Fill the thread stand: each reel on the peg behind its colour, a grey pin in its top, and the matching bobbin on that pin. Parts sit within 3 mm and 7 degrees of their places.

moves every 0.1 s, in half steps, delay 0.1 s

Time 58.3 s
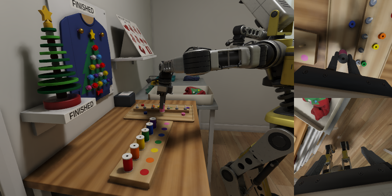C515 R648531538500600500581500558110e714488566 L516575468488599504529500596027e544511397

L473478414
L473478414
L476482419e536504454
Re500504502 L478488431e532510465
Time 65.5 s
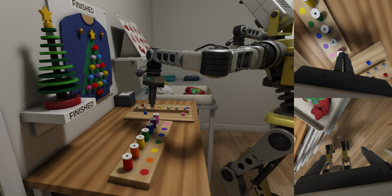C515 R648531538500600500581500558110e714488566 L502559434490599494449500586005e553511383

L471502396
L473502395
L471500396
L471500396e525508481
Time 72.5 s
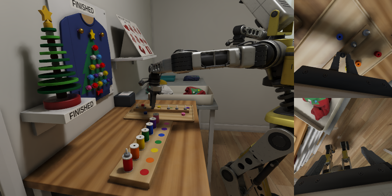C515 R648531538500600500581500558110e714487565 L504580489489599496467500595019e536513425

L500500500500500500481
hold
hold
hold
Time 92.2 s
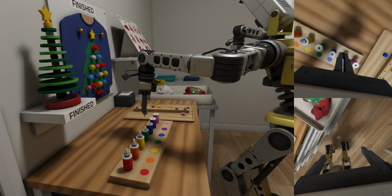C515 R648531538500600500581500558110e714487565 L494561417488599501504499600005e560515376

L501502412
L502512438
L500518469e515510491
L500512490
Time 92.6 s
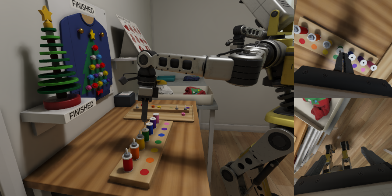C515 R648531537500600500581500558110e714487565 L495562399488599501503500600005e567516370

L500504498
hold
hold
L500504500
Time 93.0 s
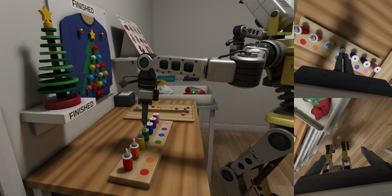C515 R648531538500600500581500558110e714487565 L495564397488599500503500600005e568517370

L500508500
L500516500
L500522500
L500522500
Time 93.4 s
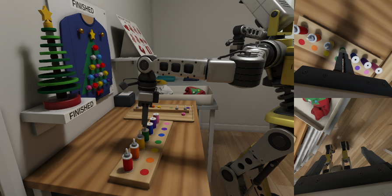C515 R648531538500600500581500558110e714487565 L495566398488599500503500600005e568517370

L500518500
L500510500
hold
L500502498
hold
L500502500500500500514
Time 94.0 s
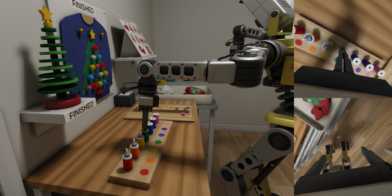C515 R648531538500600500581500558110e714487565 L495569397488599501503500600005e568517370

L500502500
hold
hold
L500496500
L500482500
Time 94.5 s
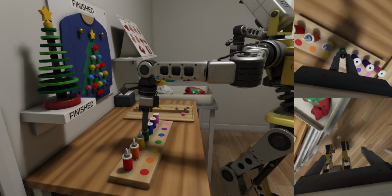C515 R648531538500600500581500558110e714487565 L495569397488599501503500600019e568517370

L500464502
L506444511e496500503
L513436526e496500503
L527462554e496500503
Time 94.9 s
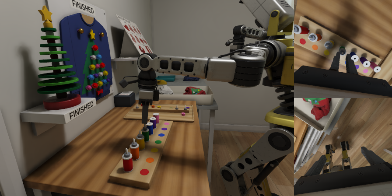C515 R648531538500600500581500558110e714487565 L496562398488599501503500600019e568516370

L542496579500502500500e496500503
L548512588500504500500e493500505
L548518590500504498500e487498509
L548520590500506500500e484496511
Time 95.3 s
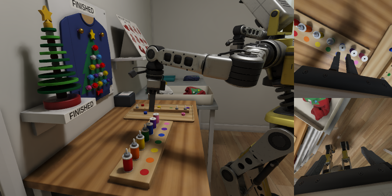C515 R648531538500600500581500558110e714487565 L503558414487599500505500600019e567516370

L548520590500506500500e475494519
L548518590502506498500e470492524
L548518588502508498500e467492529
L548518588500508500500e462492536
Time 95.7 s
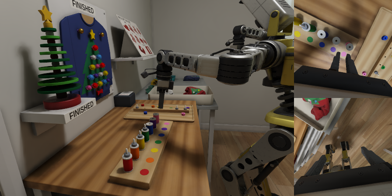C515 R648531537500600500581500558110e714487565 L513562432488599500508501600019e562515375

L548518590500508500500
L548518590502508500500
L548520588502506500500
L548518588500506500500
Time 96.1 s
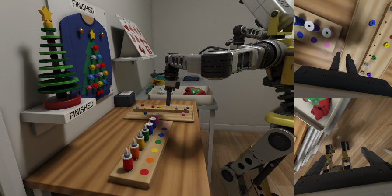C515 R648531538500600500581500558110e714487565 L525566454488599501515500599019e552512384

L548518588
L545520583502504500500
L539520574
L526522550
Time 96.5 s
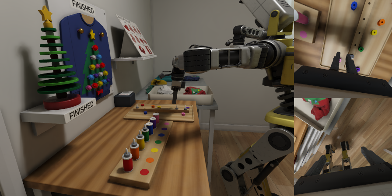C515 R648531538500600500581500558110e714487565 L535571474488599502519500598019e542510401

L513522526
L506514509
hold
hold
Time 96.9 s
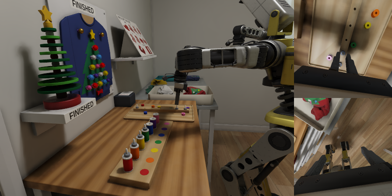C515 R648531538500600500581500558110e714487565 L539575481488599502519500598019e539510409

hold
L500510500
L500520502
L500522500
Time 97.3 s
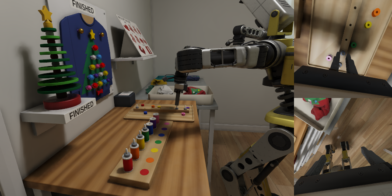C515 R648531538500600500581500558110e714487565 L539577481488599503519500598019e539510409

L500520500
L500512500
L500504500
hold
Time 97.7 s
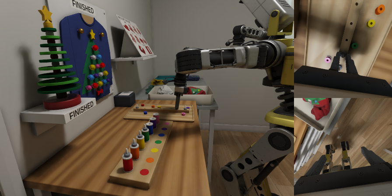C515 R648531538500600500581500558110e714487565 L539580481488599503519500598019e539511409

L500500500500500500481
hold
hold
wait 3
L500482500
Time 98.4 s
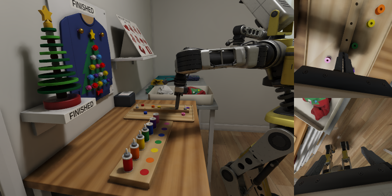C515 R648531538500600500581500558110e714487565 L539580481488599503519500598004e539511409

L500462500
L497438496
L494422489
L478434462
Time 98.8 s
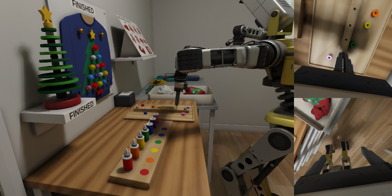C515 R648531538500600500581500558110e714487565 L539572481488599503519500598004e539510408

L460460432
L451482416
L450494410
L450500410498500500500
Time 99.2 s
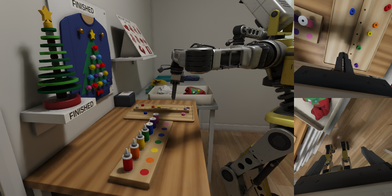C515 R648531537500600500581500558110e714487565 L532562468488599503519499598004e545510395

Re500500500 L448500410e545520440
L448498410
L448498412
L450500410
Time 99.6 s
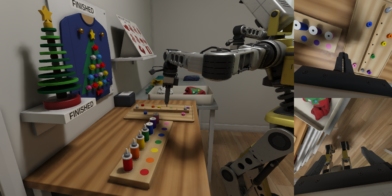C515 R648531538500600500581500558110e714487565 L520561448488599503519499598004e555514380

L448498410
L448498410e531512473
L450498412e525514481
L453500418
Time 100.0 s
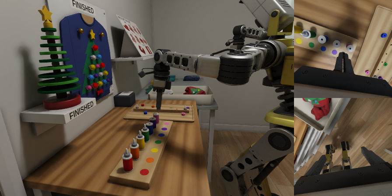C515 R648531538500600500581500558110e714487565 L509561428488599503519500598004e563516373

L457502427
L470512449
L483518475
L494512491
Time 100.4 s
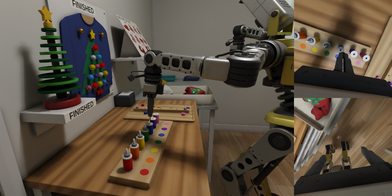C515 R648531537500600500581500558110e714487565 L500562412488599503519500598004e566517371

L500504498
hold
hold
L500504500
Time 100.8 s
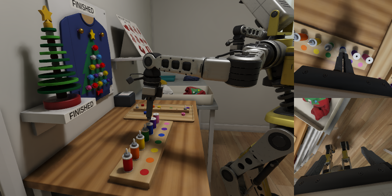C515 R648531538500600500581500558110e714487565 L499564411488599502519500598004e567517371

L500508500
L500516500
L500520500
L500520500
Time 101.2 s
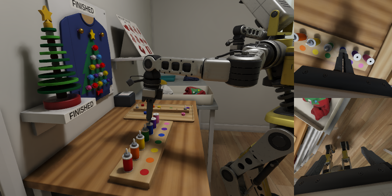C515 R648531538500600500581500558110e714487565 L499566411488599502519500598004e567516371

L500518500
L500512500
hold
hold
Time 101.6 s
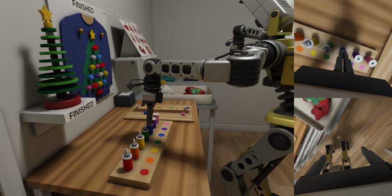C515 R648531538500600500581500558110e714487565 L499569411488599502519500598004e567516370

L500502500500500500514
hold
hold
hold
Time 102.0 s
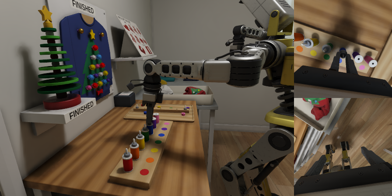C515 R648531538500600500581500558110e714487565 L499569411488599502519500598018e567516370

L500496500
L500482500e496504503
L503462504e496504503
L509440513e493502505
L519430525
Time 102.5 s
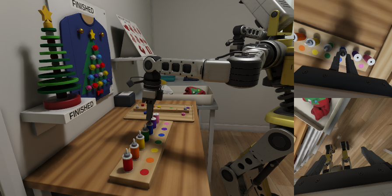C515 R648531538500600500581500558110e714487565 L500565411488599502519500598018e567517371

L538452550
L555486571500502498500
L561508582e489500508
L563520581500504500500e484502513
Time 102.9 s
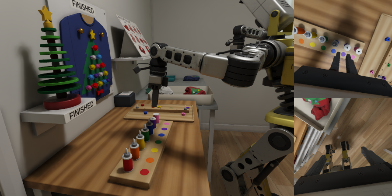C515 R648531538500600500581500558110e714487565 L507555421488599502520500598018e565516372

L563524581500506500500
L563526581
L563526581502504500500
L563526581502506500500
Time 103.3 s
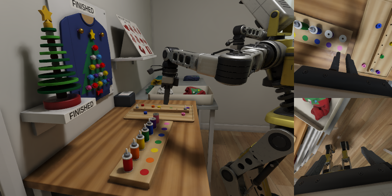C515 R648531537500600500581500558110e714488565 L521560440488599502522501597018e561515375

L563524581500506498500
L563524581500506498500
L563524581502506500500
L561526580502504500500
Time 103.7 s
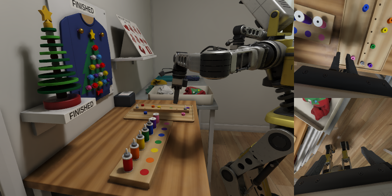C515 R648531538500600500581500558110e714487565 L535566458488599502527501596018e551512385

L557528574e455488580
Re500496500 L552528567502502500500e463486579
L536526548
L520522527
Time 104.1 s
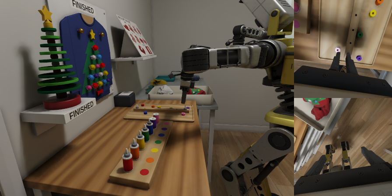C515 R648531538500600500581500558110e714487565 L548572475488599503529500596018e541509402

L510514510
L503504504
hold
hold
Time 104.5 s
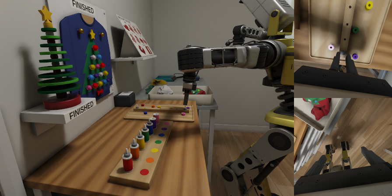C515 R648531538500600500581500558110e714487565 L551575479488599504529500596018e539510407

L500510500
L500520500
L500522500
L500520498
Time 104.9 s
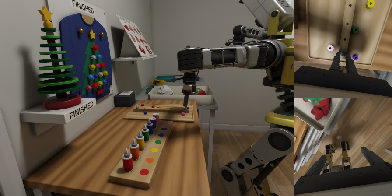C515 R648531538500600500581500558110e714487565 L551578479488599504529500596018e539510408

L500514500
hold
hold
L500500498500500500481
